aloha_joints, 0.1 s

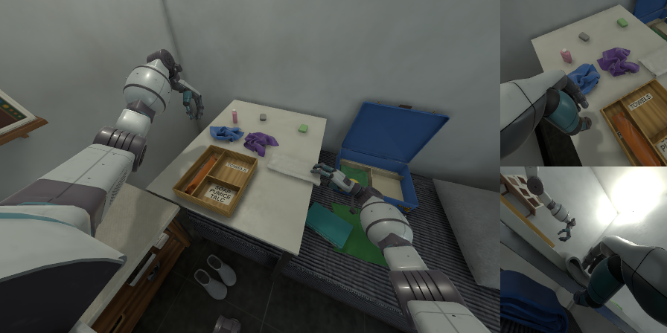R joints 57 19 -32 39 139 -74 -123, 812 -93 -5, 33 81 -48, 1 51 86, 54, tips 21 21 153, 30 95 154, 6 95 154. L joints 74 41 -11 51 55 -102 -13, 773 576 220, -45 -26 -85, -89 17 42, 22, tips 21 -37 153, 30 -79 155, 6 -80 154. Torso joints 503. Base. Head 22 49. Camera 173 29 689, 61 25 -75, 37 -93 0
[1.300, 0.717, -0.190, 0.897, 0.953, -1.787, -0.230, 0.19, 0.021, -0.037, 0.153, 0.030, -0.079, 0.155, 0.006, -0.080, 0.154, 0.998, 0.327, -0.556, 0.688, 2.433, -1.297, -2.141, 0.45, 0.021, 0.021, 0.153, 0.030, 0.095, 0.154, 0.006, 0.095, 0.154, 0.503, 0.000, 0.000, 0.000, 0.383, 0.849]

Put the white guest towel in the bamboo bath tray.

[1.300, 0.717, -0.190, 0.897, 0.953, -1.787, -0.230, 0.19, 0.021, -0.036, 0.153, 0.030, -0.080, 0.155, 0.006, -0.080, 0.154, 0.998, 0.327, -0.556, 0.691, 2.432, -1.295, -2.139, 0.42, 0.021, 0.025, 0.153, 0.030, 0.092, 0.154, 0.006, 0.093, 0.154, 0.503, 0.000, 0.000, 0.000, 0.384, 0.848]
